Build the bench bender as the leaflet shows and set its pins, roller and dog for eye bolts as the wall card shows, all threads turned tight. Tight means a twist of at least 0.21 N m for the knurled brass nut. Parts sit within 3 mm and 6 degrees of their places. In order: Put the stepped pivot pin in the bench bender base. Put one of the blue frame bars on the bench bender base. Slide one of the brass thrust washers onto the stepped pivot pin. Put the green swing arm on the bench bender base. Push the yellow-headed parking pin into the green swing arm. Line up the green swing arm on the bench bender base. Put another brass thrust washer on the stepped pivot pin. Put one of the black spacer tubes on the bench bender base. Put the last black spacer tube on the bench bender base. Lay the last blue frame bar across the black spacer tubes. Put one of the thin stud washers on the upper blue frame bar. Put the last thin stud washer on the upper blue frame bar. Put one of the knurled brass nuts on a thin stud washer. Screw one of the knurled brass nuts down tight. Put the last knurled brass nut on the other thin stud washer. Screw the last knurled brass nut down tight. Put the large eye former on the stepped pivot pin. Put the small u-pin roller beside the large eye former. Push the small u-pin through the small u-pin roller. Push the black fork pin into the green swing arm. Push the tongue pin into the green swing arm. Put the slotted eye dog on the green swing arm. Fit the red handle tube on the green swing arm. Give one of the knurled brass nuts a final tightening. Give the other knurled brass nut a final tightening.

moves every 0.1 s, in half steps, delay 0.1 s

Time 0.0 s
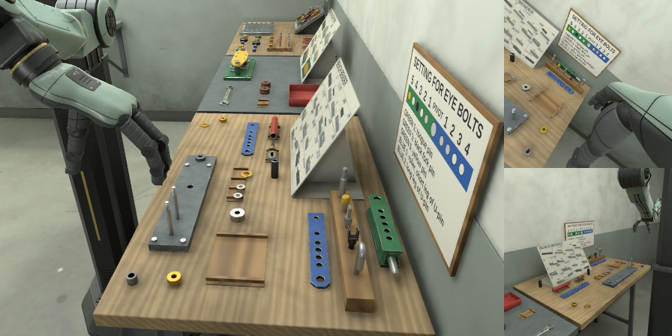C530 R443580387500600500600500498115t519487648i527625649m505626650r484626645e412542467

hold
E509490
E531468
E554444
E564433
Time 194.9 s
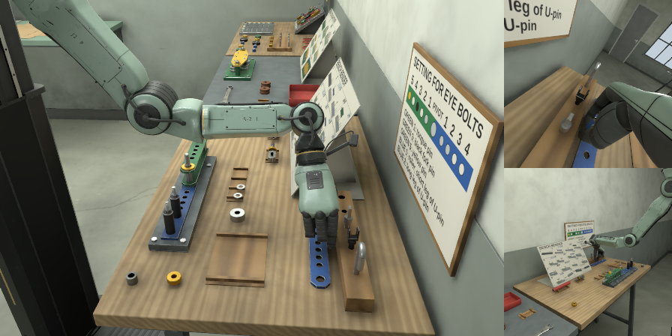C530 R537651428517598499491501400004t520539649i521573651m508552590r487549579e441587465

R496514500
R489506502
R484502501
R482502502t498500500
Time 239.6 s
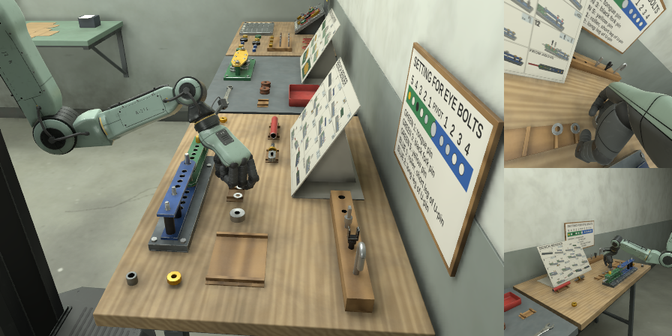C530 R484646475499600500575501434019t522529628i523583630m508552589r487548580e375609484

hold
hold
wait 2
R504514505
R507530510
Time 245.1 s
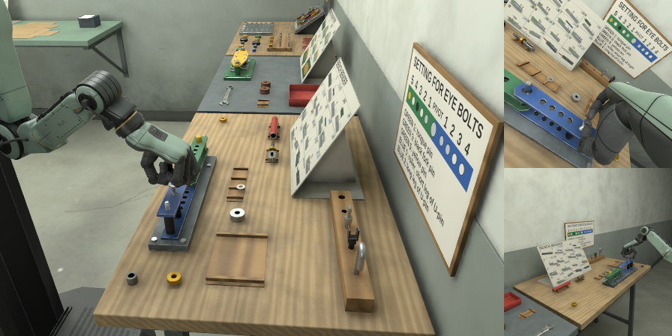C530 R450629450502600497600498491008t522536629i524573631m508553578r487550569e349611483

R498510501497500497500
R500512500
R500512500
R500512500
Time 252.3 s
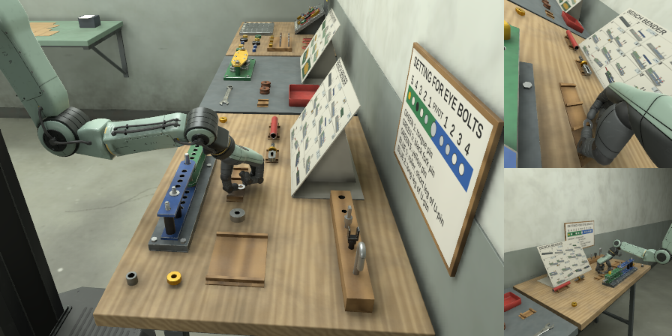C530 R487656488500600501578500562007t522536629i524573630m508552587r487548577e382607477

Rt500503499m500500496r500500497
Rm500500496r500500497
R500498500m500500496r500501497
R497486497
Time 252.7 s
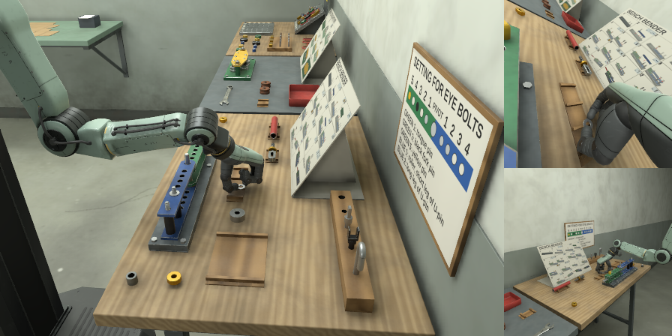C530 R487656488500600501578500562007t523536629i524573630m508552582r487548573e382607477

R493470490500504500500m500501497r500501497
R478458471500512500500
R466450454500520500500
R457444442500524500500r500501499
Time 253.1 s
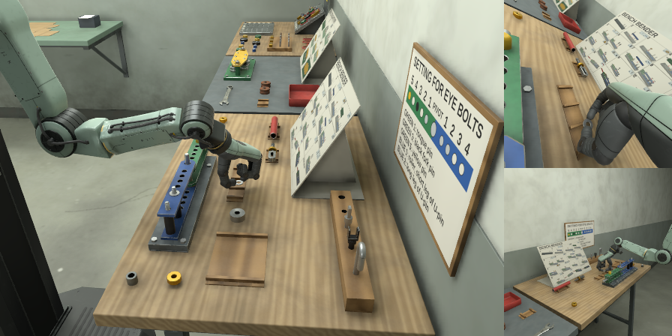C530 R484649483500600501582500557007t522536629i524573630m508553579r487550570e378608477

R454438435500526500500
R452438435501526502500
R452440434499526503500
R450446430499528503500
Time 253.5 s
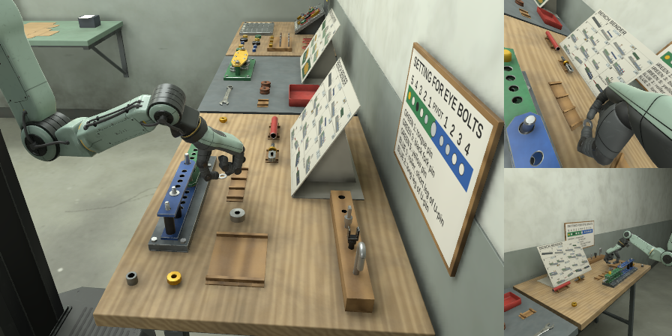C530 R474635470501600501592499540007t522536629i524573630m508553579r487550569e370610476

R447456427501530502500
R444474421499532503500
R440490418499534503500
R441496420498534501500
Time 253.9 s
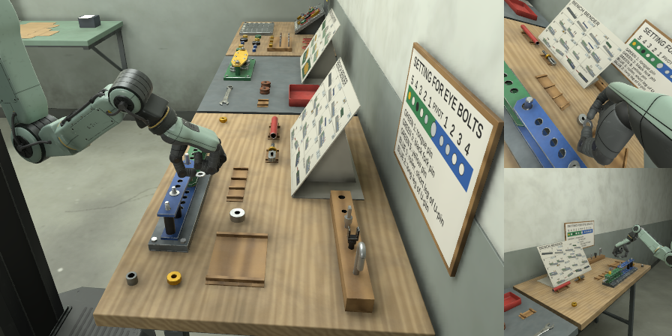C530 R463627455501600501598499520007t522536629i524573630m508553579r487550569e365610476

R444498423498532501500
R452502435499526503500
R463506451499520503500
R480512471499512503500
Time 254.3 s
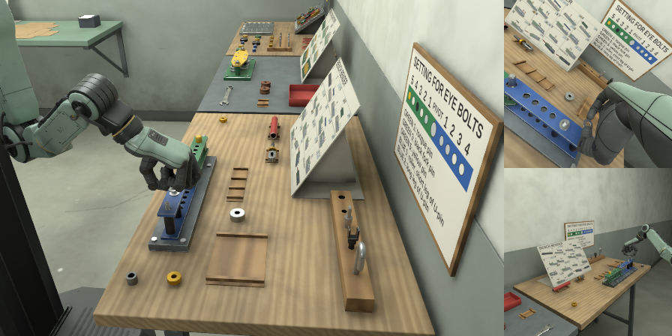C530 R451627439501600501600499497007t522536629i524573630m508553579r487550569e358611478

R492518488
R499514498
R500504500
hold
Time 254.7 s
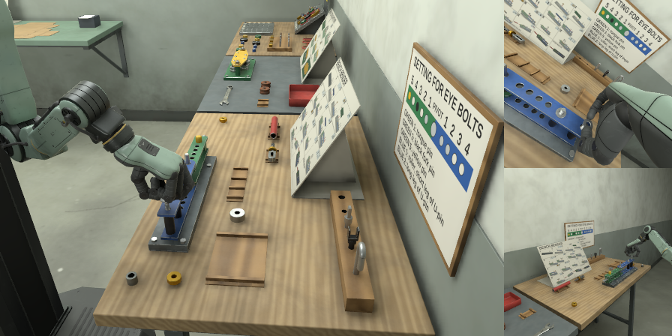C530 R448630435500600501600500492007t522536629i524573630m508553579r487550569e357611479

hold
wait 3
R502500499
hold
hold
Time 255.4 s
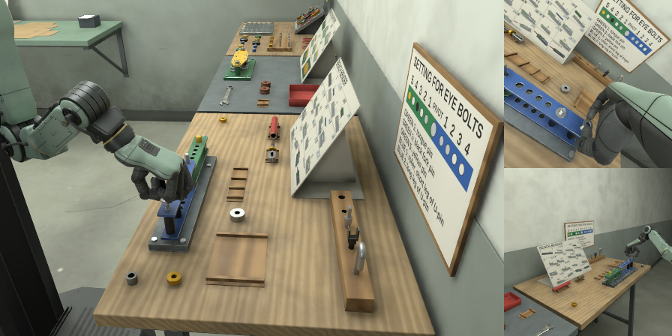C530 R448630435500600501600500492007t522536629i524573630m508553579r487550569e357611478

hold
R502504499503500501500
R504508499
R504512499503500501500
R500514500
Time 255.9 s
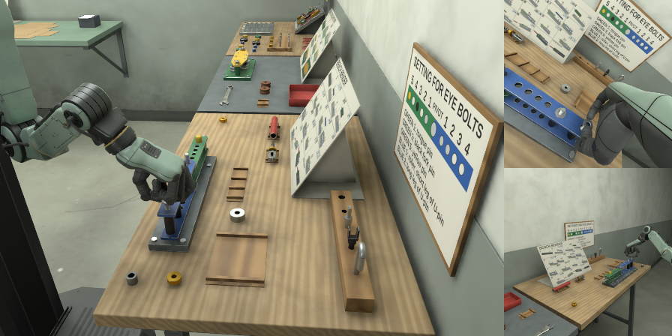C530 R449631435499600502600501492007t522536629i524572630m508553579r487550569e357611478

R500514500
R500516500
R502512499
R500512500
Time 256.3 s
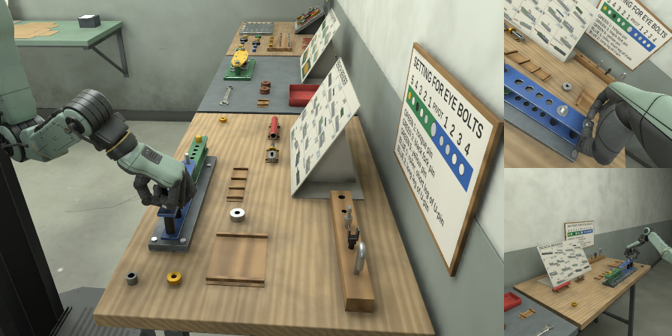C530 R449634435499600502600501492007t522536629i524572630m508553579r487550569e357611479

R500510500
R500508500
hold
R500504500
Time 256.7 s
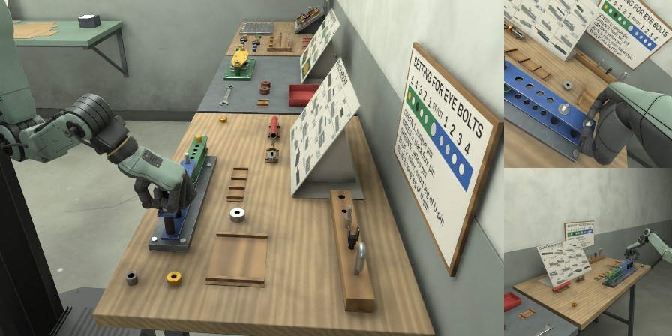C530 R449636435499600502600501492007t522536629i524572630m508553579r487550569e356611479

hold
hold
R500500500
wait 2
Rt501504498i500497500m500500499
R500500500
hold
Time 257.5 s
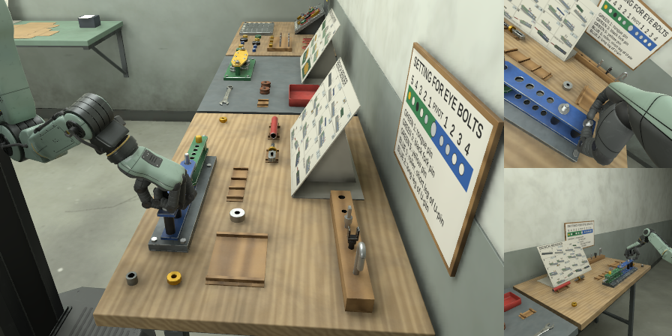C530 R449635435499600502600501492007t523536629i524572631m508553578r487550569e356611479

hold
hold
Rt500503499i500498499
Rt500501500i500499500
Rt500499500i500501500
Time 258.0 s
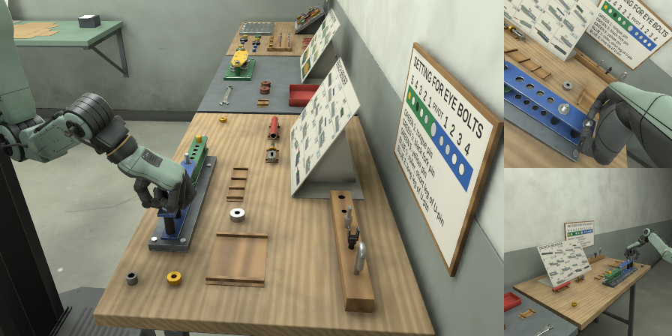C530 R449635435499600502600501492007t523536629i524572631m508553578r487550569e356611479

hold
Rt500499499i500502500
Rt500498500
Rt500496500i499505501
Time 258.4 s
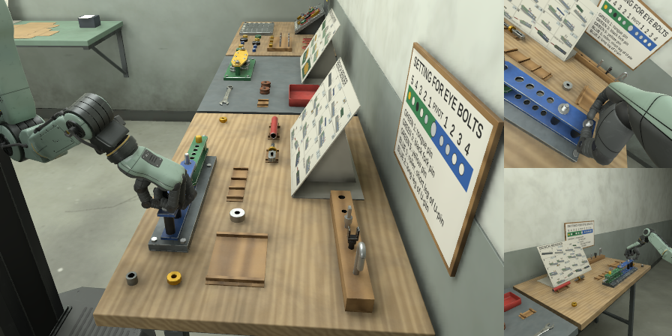C530 R449635435499600502600501492009t523535629i524573630m508553578r487550569e356611479

Rt500493501i498511500m500499504r500499503
Rt499496500i498512500m500500507r500499506
Rt500499500i499510500m500499508r500498507
Ri500503500m500500507r500499506
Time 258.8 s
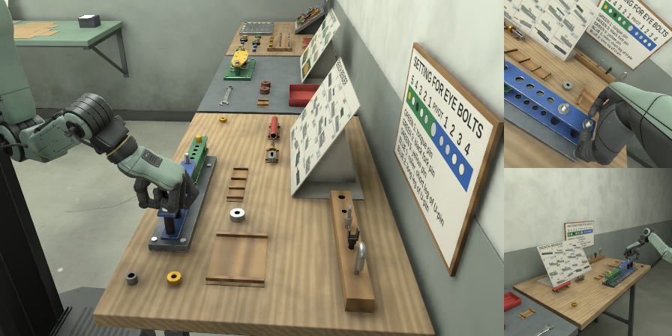C530 R449635435499600502600501492019t523529629i523582630m508552581r487550572e356611479

Ri500498500m500500505r500499505
Rt500501500i501496500r500500503
Ri500497500
Rm500500501
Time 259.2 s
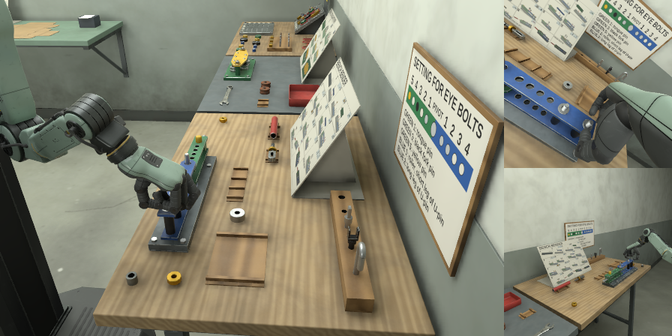C530 R449636435499600502600501492018t523530629i523583630m508552589r487548579e356611479

R500496500
R500480500
R500466500
R500468500
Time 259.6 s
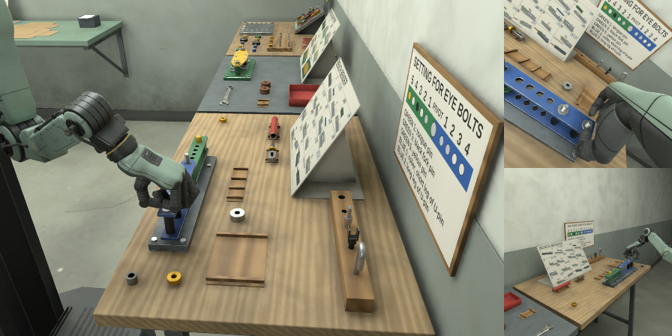C530 R449632435499600502600501492018t523531629i523582630m508552590r487548579e357611478

R500478500
R500488500
hold
hold
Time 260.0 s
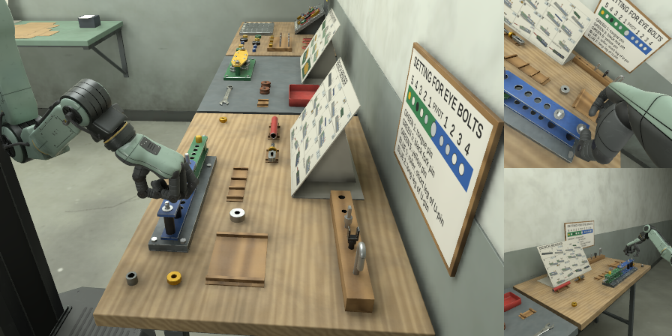C530 R449628435499600502600501492018t523531629i523582630m508552590r487548579e358611477

hold
Rt500499501i500502503m500500501
Rt500492511i500511514m499502516
Rt501477519i501527519m498517540
Rt501465517i505536514m499552555
Rt498466507i506526505m501567542
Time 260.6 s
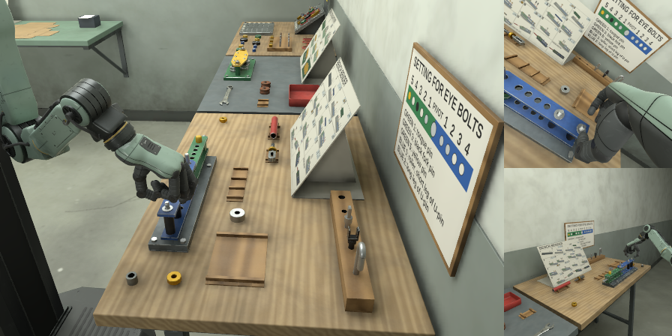C530 R449628435499600502600501492034t523522640i522596645m507554608r487548579e359611477

Rt496478500i507512500m502547520
Ri504505499m502526502
Rm501512499
Rm500508499
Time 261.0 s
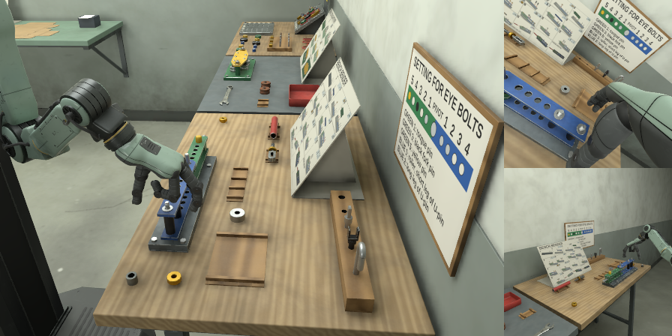C530 R449628435499600502600501492113t520488648i530623650m508617651r487548579e359611477

hold
hold
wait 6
R504496526t500506501i500496501m500498500
R507494556t500510501i500492501m500495500
